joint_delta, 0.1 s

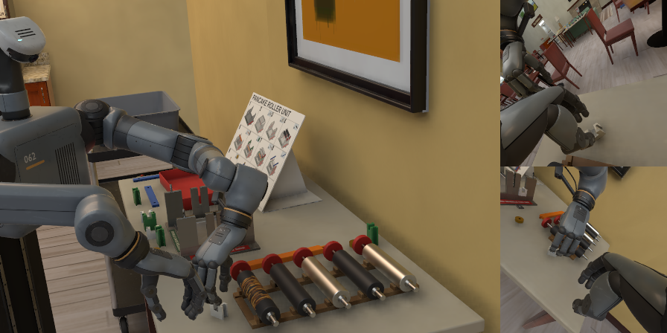R joints 79 91 -82 114 106 -41 -10, 576 -261 106, 0 0 -100, 70 71 0, 30, tips 16 24 123, 26 70 125, 6 70 125, -15 71 121. L joints 70 21 -53 72 96 -77 -52, 573 -99 54, 1 0 -100, 32 95 1, 30, tips 17 -24 123, 26 -70 125, 6 -70 125, -15 -70 121. Torso joints 610. Base. Camera 1106 -1079 666, -39 87 -31, 92 38 -8

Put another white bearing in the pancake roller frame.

R500500501499501499498501t500500500i500500500m500499500r500501499 L495497498498496505497499t500500501i500500500m500500500r500500500 B500500500
